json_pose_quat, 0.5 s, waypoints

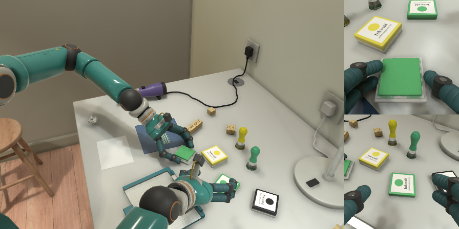R 656 154 103, 45 73 -52, 88 -45 13, 78, tips 0 -48 146, 12 46 146, -12 47 147. L 568 327 18, 74 -30 -60, -45 -88 -12, 54, tips 0 37 145, 12 -31 146, -12 -37 147. Camera 611 -305 658, -10 79 -61, 99 12 -1
{"right": {"position": [0.656, 0.154, 0.103], "rotation": [0.207, -0.725, -0.482, -0.446], "gripper": 0.078, "thumb": [0.000, -0.048, 0.146], "index": [0.012, 0.046, 0.146], "middle": [-0.012, 0.047, 0.147]}, "left": {"position": [0.568, 0.327, 0.018], "rotation": [0.053, 0.863, -0.234, 0.444], "gripper": 0.054, "thumb": [0.000, 0.037, 0.145], "index": [0.012, -0.031, 0.146], "middle": [-0.012, -0.037, 0.147]}}

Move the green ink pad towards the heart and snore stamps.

{"right": {"position": [0.657, 0.154, 0.103], "rotation": [0.208, -0.725, -0.482, -0.446], "thumb": [0.000, -0.049, 0.146]}, "left": {"position": [0.569, 0.328, 0.047], "rotation": [0.051, 0.864, -0.234, 0.442], "gripper": 0.037, "thumb": [0.000, 0.027, 0.144], "index": [0.012, -0.028, 0.146], "middle": [-0.012, -0.026, 0.146]}}
